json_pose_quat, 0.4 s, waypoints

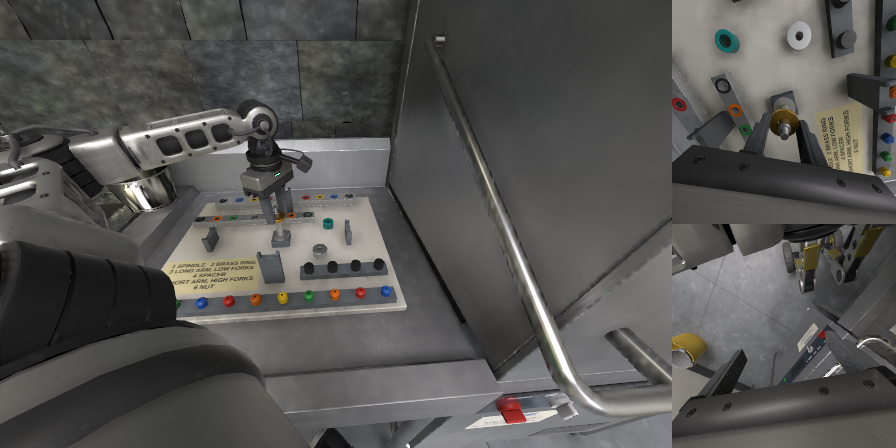R 210 -280 297, 0 0 -100, 0 100 0, 110. L 350 447 106, 0 0 -100, -97 -25 0, 36. Base. Head 40 38. Camera 106 56 417, 60 51 -62, 64 -77 0
{"right": {"position": [0.210, -0.280, 0.297], "rotation": [0.000, 0.000, 1.000, 0.000], "gripper": 0.110}, "left": {"position": [0.350, 0.447, 0.106], "rotation": [0.002, -0.791, 0.612, -0.002], "gripper": 0.036}, "base": [0.000, 0.000, 0.000], "head": [0.699, 0.665]}

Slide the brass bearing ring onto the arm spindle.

{"left": {"position": [0.349, 0.447, 0.066], "gripper": 0.026}, "head": [0.697, 0.664]}
